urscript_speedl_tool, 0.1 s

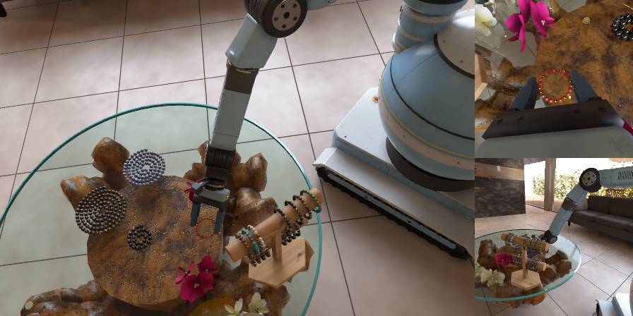R -207 1108 507, -27 67 -69, -93 0 36, 67. Camera 1127, -8 83 56, 100 10 0

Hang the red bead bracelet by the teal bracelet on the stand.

speedl(in_tool([0.040, 0.001, -0.036, 0.00, 0.00, 0.00]), a=5)
rq_move(84)
